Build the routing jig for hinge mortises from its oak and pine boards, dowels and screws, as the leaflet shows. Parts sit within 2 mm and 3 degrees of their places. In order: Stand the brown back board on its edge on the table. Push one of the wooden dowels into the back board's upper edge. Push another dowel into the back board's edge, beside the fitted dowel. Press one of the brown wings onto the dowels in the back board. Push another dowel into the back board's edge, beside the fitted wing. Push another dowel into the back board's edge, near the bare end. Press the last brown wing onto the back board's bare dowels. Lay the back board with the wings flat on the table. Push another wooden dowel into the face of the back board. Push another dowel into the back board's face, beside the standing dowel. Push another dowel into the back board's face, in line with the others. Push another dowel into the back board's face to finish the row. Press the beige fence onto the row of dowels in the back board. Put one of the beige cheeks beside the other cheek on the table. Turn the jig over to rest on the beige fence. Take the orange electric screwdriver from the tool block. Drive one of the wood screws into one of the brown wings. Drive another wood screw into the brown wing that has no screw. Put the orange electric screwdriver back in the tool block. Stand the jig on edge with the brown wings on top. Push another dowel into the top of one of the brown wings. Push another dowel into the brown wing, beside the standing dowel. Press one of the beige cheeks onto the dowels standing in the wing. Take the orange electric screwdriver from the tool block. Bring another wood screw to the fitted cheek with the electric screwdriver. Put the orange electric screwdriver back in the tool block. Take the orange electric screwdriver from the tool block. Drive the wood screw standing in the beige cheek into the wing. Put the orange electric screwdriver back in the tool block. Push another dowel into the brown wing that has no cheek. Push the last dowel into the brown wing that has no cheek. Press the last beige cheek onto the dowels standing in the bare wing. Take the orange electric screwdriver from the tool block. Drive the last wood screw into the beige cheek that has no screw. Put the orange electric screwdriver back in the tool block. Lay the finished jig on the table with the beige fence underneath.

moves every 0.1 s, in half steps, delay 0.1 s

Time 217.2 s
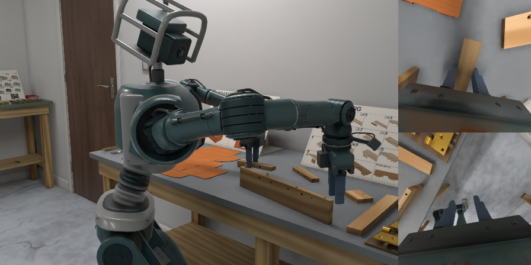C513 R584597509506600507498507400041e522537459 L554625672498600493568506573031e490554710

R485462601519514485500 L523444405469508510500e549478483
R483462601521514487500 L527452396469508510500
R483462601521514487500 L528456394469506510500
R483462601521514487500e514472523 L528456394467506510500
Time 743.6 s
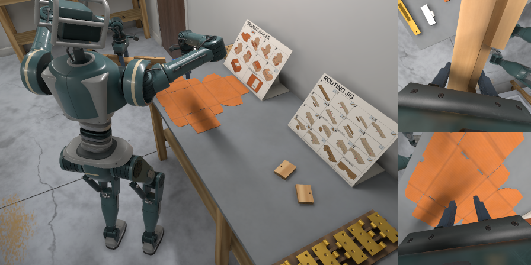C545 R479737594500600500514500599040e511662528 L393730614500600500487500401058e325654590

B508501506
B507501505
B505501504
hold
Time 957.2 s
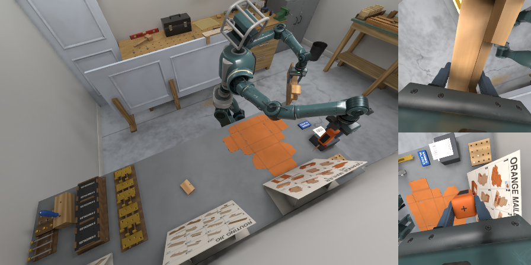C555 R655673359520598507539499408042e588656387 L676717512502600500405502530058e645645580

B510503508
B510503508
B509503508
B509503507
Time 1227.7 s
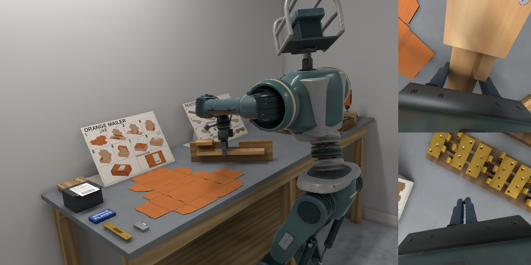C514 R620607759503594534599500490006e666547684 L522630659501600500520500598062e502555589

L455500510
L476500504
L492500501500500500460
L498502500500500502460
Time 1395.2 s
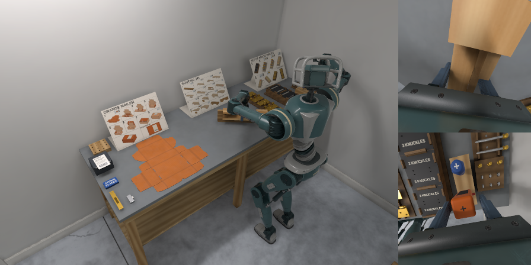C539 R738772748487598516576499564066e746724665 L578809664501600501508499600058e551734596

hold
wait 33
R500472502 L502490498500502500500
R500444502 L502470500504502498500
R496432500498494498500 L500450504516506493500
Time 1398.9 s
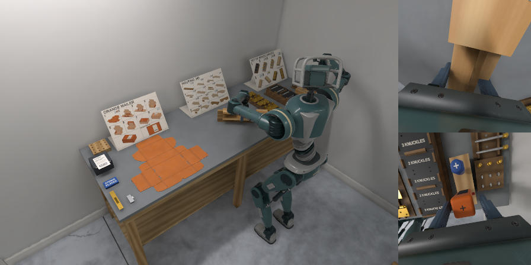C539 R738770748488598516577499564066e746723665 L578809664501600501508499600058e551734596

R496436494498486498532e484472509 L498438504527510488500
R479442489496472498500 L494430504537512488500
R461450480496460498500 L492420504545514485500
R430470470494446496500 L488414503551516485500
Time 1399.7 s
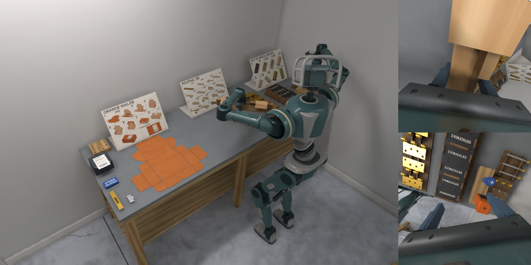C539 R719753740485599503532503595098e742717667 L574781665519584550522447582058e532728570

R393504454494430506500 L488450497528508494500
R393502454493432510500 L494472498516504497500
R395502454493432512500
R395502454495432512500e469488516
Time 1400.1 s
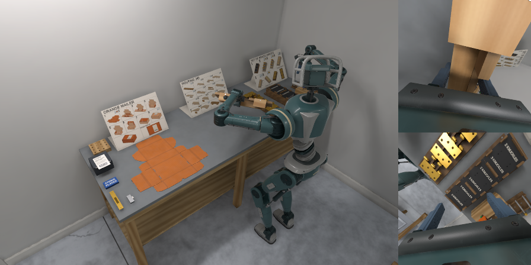C539 R696753730483598490481507598098e738717670 L571770665525571566525430567058e528728559

R395502454497432514500
R393500454497432518500
R395500454495434520500
R395500454495434522500
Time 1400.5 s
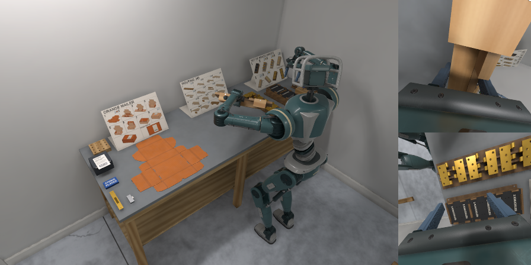C539 R677754721482596480441506580098e730715674 L571771665525571566525430567058e528729559

R395502454497434522500
R393502454497434524500
R395500454497436526500
R395500454498438530500e433502518
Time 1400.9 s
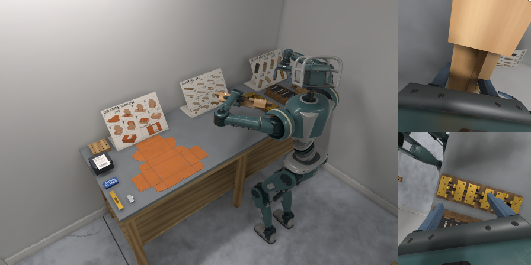C539 R651754710480592466407494537098e718715679 L571771665525571566525430567058e528729560

R397500454498438532500e431500514
R397500454498440532500e425508512
R393498454498440534500
R395500456498440536500
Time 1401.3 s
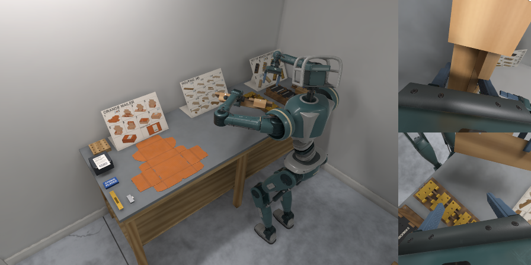C539 R629754700478586454404472493098e702716682 L571771665525571566525430567058e528729560

R395500454500442538500
R393500452500442540500
R395500454500444542500
R403506453500448542500
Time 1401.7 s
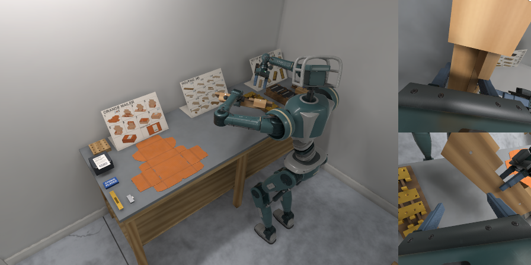C539 R607754690478580444427448456098e683720682 L571771665525571566525430567058e528729560

R413512451500452540500
R435522452500460536500
R459530456500468528500
R478530465499480518500
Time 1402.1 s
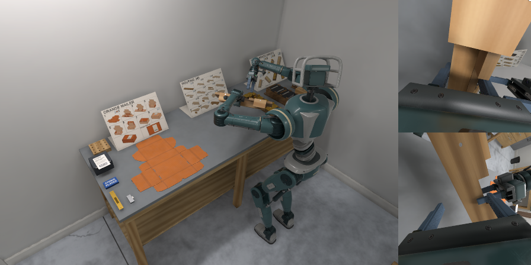C539 R589756680477573436463432436098e666725678 L571771665525571566525430567058e528729560

R488526471501490510500
R495516482
R500506494500500502500
hold
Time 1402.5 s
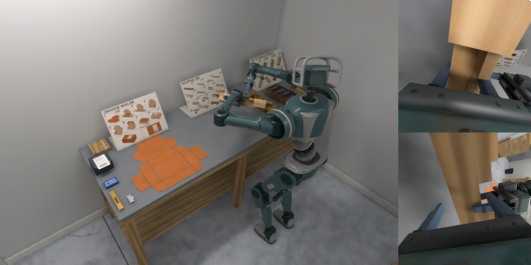C539 R586762674477571433476430433098e666729678 L571771665525571566525430567058e528729560

hold
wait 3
R502498498
hold
hold
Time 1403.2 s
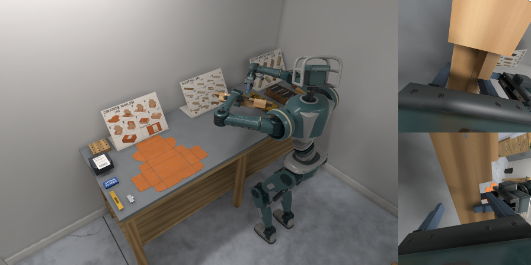C539 R586762674477571433476429433098e666729678 L571771665525571566525430567058e528729560

hold
hold
R495516480
R488532463500500502500
R486540459
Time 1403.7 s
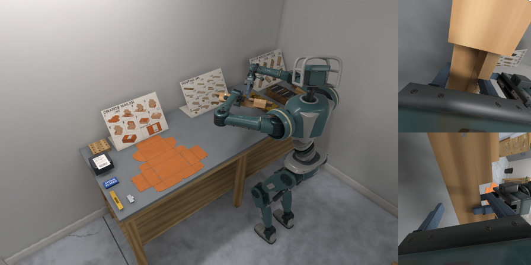C539 R585764671477571433476429433098e666730678 L571771665525571566525430567058e528729560

R488534465
R493520478
hold
hold
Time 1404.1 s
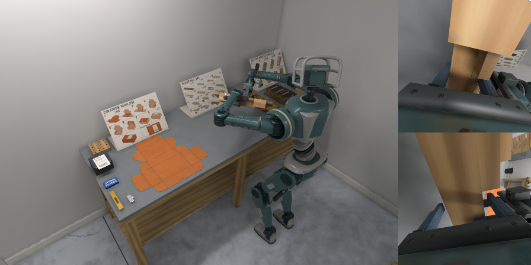C539 R583770665476571433477429433098e667734678 L571771665525571566525430567058e528729560

R502500500500500500460
R502500500500500500460
R500500500500500500460
R500500498500500500460
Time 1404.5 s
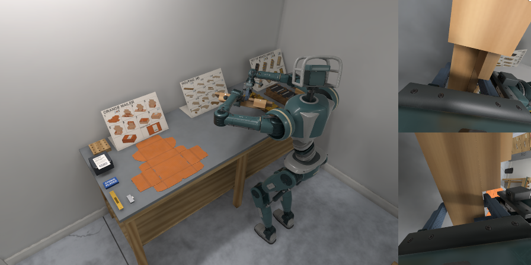C539 R583770665476571433477429433079e667734678 L571771665525571566525430567058e528729560

R500500498500500500460
R500498498500500500490
R500498500500500500490
R500498500500500500490
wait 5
L500496498500500498522
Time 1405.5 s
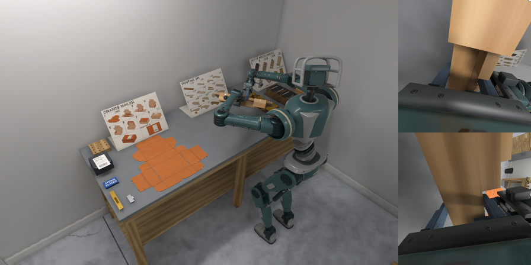C539 R583770665476571433476429434076e667734678 L571771665525571566525430567058e528729559

hold
R500498498
L500502498
hold
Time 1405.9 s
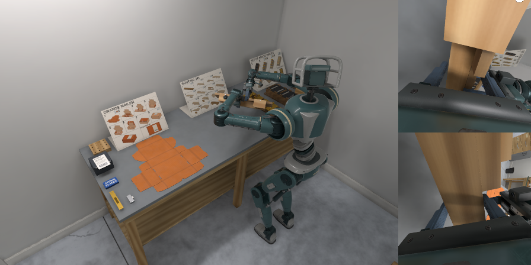C539 R583771665477571434476430433076e667734678 L571770665525571566524429567077e528728559

L497490488
L490472472
L484456457500500502500
L481452449496502504460
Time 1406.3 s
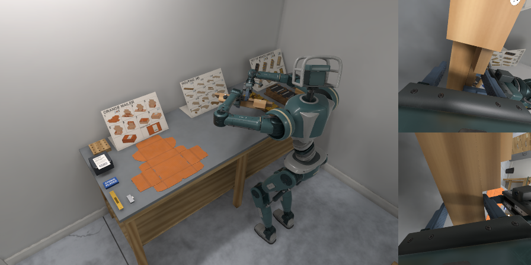C539 R583771665477571434476430433076e667734678 L570767662525571566524429567080e528727557

R498504500504498502500 L471456442491506511500
R494518502514494503500 L458466434483512517500
R488536501526486503500 L442484427477516521500
R482550501534482502500 L428504426473518524500
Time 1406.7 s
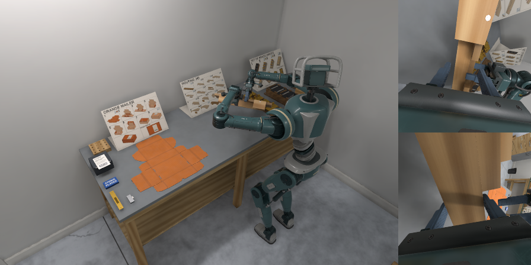C539 R582773665478574437478433429076e666733678 L564758650523576560532436570058e526723547

R478562501540478502500 L420518424471520524500e500484464
R478564503542476502500e467490486 L418524425471520524500
R480566503544474498500 L418524425471520522500
R480566505544472496500 L418522425469520522500
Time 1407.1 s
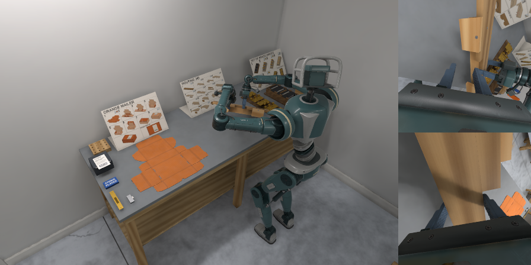C539 R578786665486589458491456411076e660732675 L548761635516590542551456574040e526720538

R484564505542472494500 L416522425469522520500
R490562507540474494500 L415522423469522520500e501492478
R494552506534478492500 L422522426471522516500
R498542506526480493500 L428518434473520514500
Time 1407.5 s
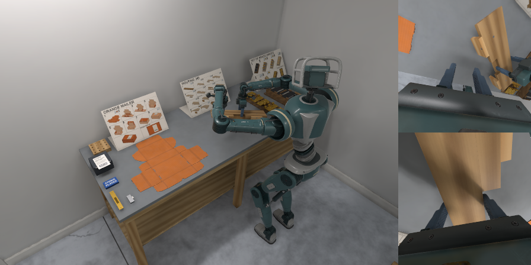C539 R575801666496599486509487401076e651732669 L531765619508598520567480572040e526720533

R500536504516488495500 L439516445477516511500
R500536502508496500500 L452510459480512509500
R500526500 L470506472488508507500
R500510500
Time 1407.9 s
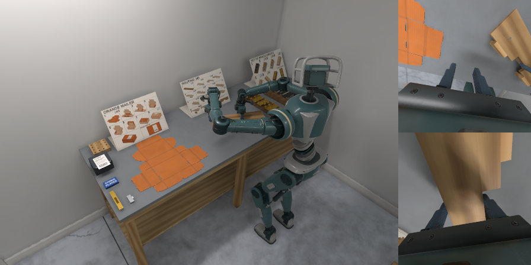C539 R574810667501600501518501402076e646735666 L518768607501600502576497565040e526720531

R502508500500500500500 L498502496498500502500
L498502502
hold
hold
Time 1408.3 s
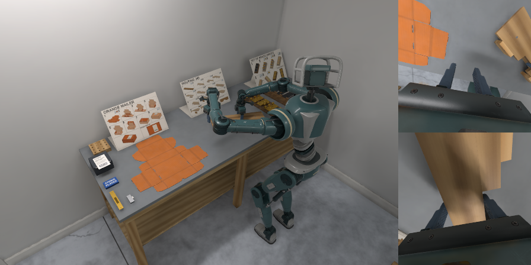C539 R574811667501600500518500402076e646735666 L517769605500600500577500564040e526720531

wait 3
L498500502
hold
hold
R502508500500500500522
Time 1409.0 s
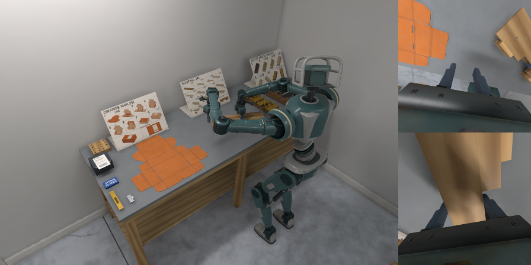C539 R574811667501600500518500402076e646735666 L516769605500600500577500564040e526720531

hold
hold
R500500500
hold
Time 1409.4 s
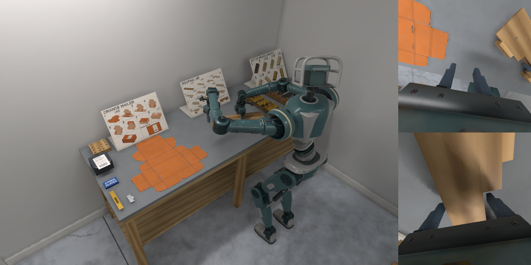C539 R575812667501600500518500402098e646736666 L516769605500600500577500564040e526720531

R500482500
R500454500
R510432503500506500500
R525424511500518500500
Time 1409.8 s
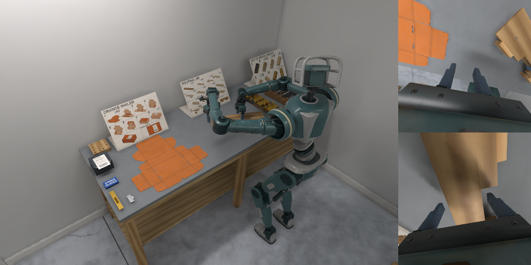C539 R574807667500600500518500402098e647733666 L516769605500600500577500564040e526720531

R550436525500528500503
R580460540500534500500
R599480546498536500500
R605488550498536500500
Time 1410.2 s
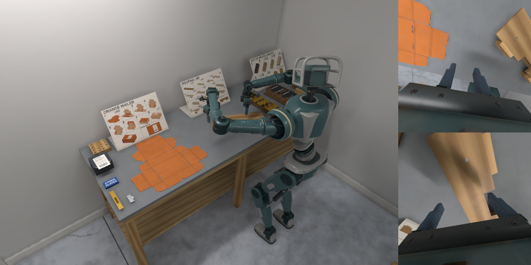C539 R587794674500600501497501400101e658724674 L516769605500600500577500564040e526720531

R603490550500534500500
R603490550500534500500
R605490550500534498500
R605490550500536498500
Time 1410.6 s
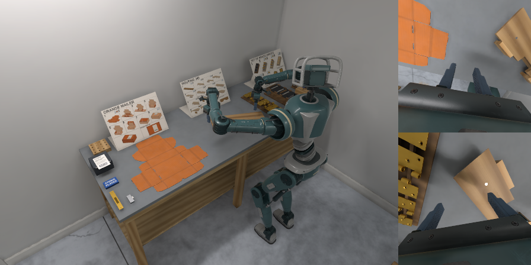C539 R606792683499600500475500403101e680721682 L516769605500600500577500564040e526720531

R603490550500536500500
R605490550498536500500
R605490550498534498500
R605490550500534498500e589492485
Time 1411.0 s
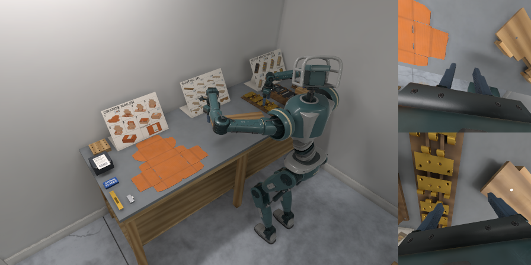C539 R631789695499600500448500415101e701720683 L516769605500600500577500564040e526720531

R601490548500534500500
R591488543500532500500
R576492536500526498500
R562494531500520498500
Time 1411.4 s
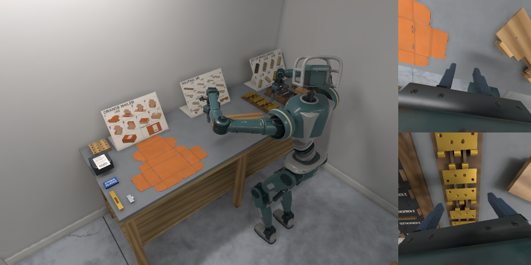C539 R651787705500600500429500429101e719720679 L516769605500600500577500564040e526720531

R539496520500512500500
R517498509500506500500
hold
hold
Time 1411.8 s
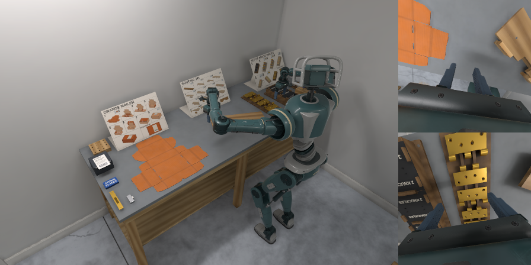C539 R658786708500600500424499435101e725721677 L516769605500600500577500564040e526720531

R500500500
hold
hold
hold
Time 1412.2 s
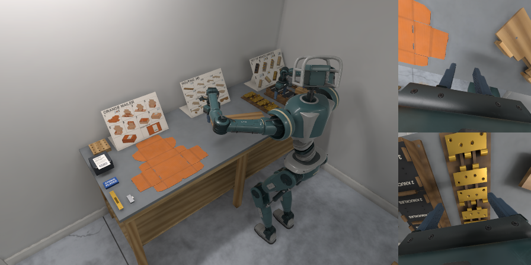C539 R658786708500600500424500435101e725721677 L516769605500600500577500564040e526720531

hold
hold
hold
hold
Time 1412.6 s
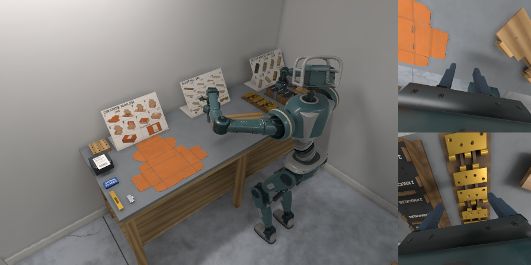C539 R658786708500600500424500435101e725721677 L516769605500600500577500564040e526720531

done
